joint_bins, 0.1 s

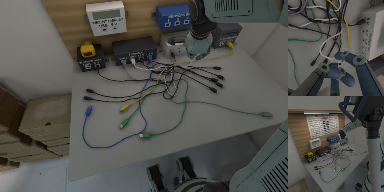R joints 9 -2 108 -16 46 50, 448 -127 979, 26 -27 -93, 60 -71 37, 22, tips 0 29 102, 12 -1 144, -16 5 146. Torso joints 133. Base. Head -15 56. Camera 55 192 1371, 54 -14 -83, -26 -97 0

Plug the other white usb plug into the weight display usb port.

125 125 129 133 129 107 13 128 128 128 128 128 128 128 128 128 128 128 128 128 128 128
